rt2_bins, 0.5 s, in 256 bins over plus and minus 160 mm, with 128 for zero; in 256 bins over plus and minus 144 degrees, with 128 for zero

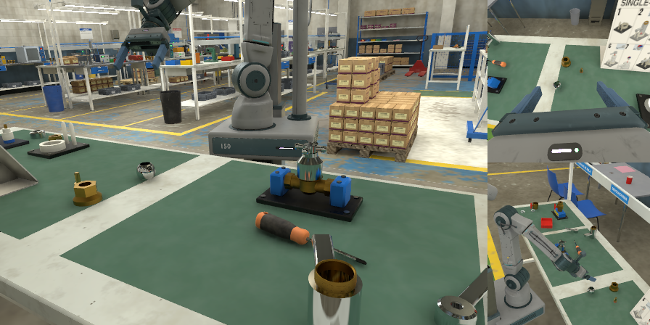R 356 -249 278, 75 -5 -66, -6 -100 0, 110. Base. Camera 1259 283 325, -92 -24 -32, -25 97 -4

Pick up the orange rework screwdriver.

0 128 129 128 128 128 128 0 128 128 138
